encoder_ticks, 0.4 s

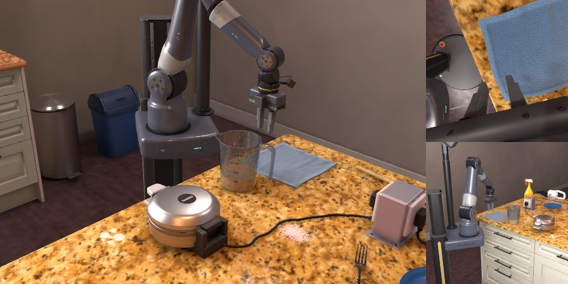R joints -49 23 101 0 56 108, 306 285 99, 0 0 -100, 85 52 0, 32. Torso joints 542. Camera 1598 -189 682, -88 21 -43, 22 98 2
1488,2308,3199,2046,2687,3276,32,542

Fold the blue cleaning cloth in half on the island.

1489,2319,3205,2046,2669,3276,32,542
